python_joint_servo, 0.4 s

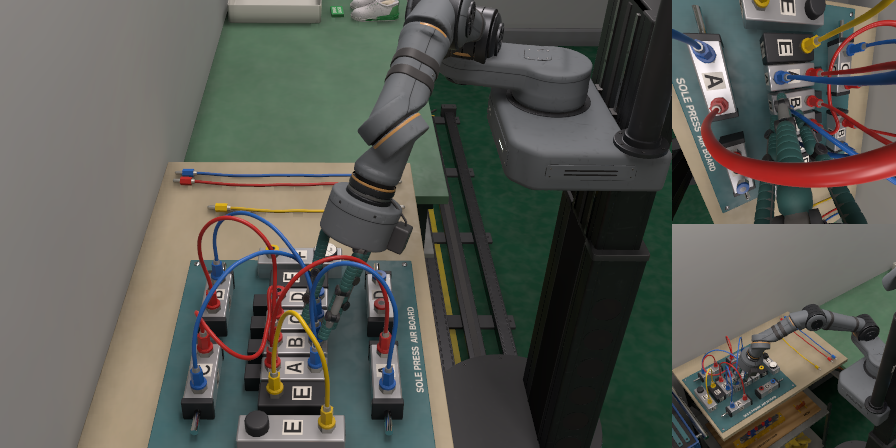R joints 13 -83 56 61 -31 51 -64, 469 492 77, 31 26 -91, 69 60 41, 31. Torso joints 863. Base. Camera 450 1322 853, 0 -81 -59, -100 -1 1
arm.servo_j([0.236, -1.457, 0.979, 1.062, -0.534, 0.884, -1.110])
arm.gripper.move(0.031)
torso.move(0.863)
base.move(0.000, 0.000, 0.000)

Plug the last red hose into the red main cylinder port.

arm.servo_j([0.254, -1.482, 0.958, 1.083, -0.539, 0.888, -1.101])
